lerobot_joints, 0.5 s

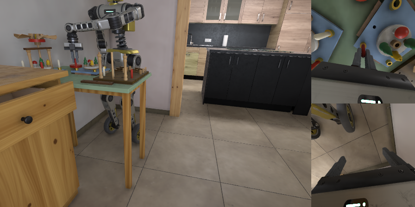R joints -31 16 -30 31 -33 2 -117, -143 -290 469, -7 5 -100, 6 -100 -5, 110. L joints 71 5 -91 72 -107 82 -73, 452 -33 867, 0 -1 -100, -61 79 0, 12. Torso joints 465. Base. Camera 1265 1021 1032, -83 -42 -36, -47 88 4
{"right_j1.pos": -31.4, "right_j2.pos": 15.6, "right_j3.pos": -29.8, "right_j4.pos": 30.8, "right_j5.pos": -33.3, "right_j6.pos": 1.9, "right_j7.pos": -116.9, "right_grip.pos": 100, "left_j1.pos": 71.0, "left_j2.pos": 4.7, "left_j3.pos": -90.8, "left_j4.pos": 72.1, "left_j5.pos": -107.2, "left_j6.pos": 81.8, "left_j7.pos": -73.5, "left_grip.pos": 11, "t1.pos": 465.2, "forward.pos": 0.0, "left.pos": 0.0, "turn_left.pos": 0.0}

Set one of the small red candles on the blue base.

{"right_j1.pos": -31.5, "right_j2.pos": 16.0, "right_j3.pos": -31.0, "right_j4.pos": 31.5, "right_j5.pos": -32.9, "right_j6.pos": 1.4, "right_j7.pos": -116.2, "right_grip.pos": 100, "left_j1.pos": 69.1, "left_j2.pos": 4.1, "left_j3.pos": -92.0, "left_j4.pos": 70.0, "left_j5.pos": -108.3, "left_j6.pos": 79.6, "left_j7.pos": -74.4, "left_grip.pos": 0, "t1.pos": 464.7, "forward.pos": 0.0, "left.pos": 0.0, "turn_left.pos": 0.0}
